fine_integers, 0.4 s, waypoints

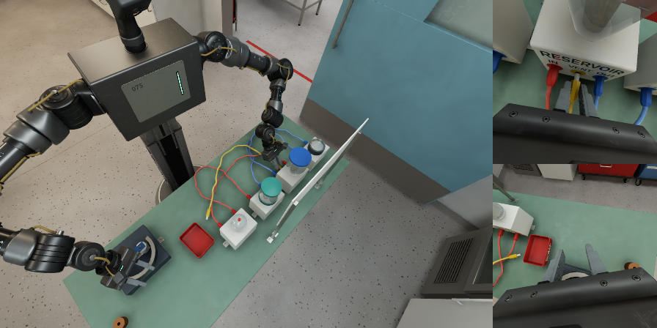R 542 -365 226, 49 31 -81, 53 -85 0, 40. L 457 365 48, 57 7 -82, 12 -99 0, 16. Base. Camera 767 -183 1077, -35 36 -87, 64 77 6
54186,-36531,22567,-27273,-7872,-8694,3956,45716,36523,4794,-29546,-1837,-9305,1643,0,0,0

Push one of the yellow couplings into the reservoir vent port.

54138,-36527,22555,-27260,-7899,-8715,3956,48885,37022,4853,-30293,-2286,-9756,0,-36,0,19
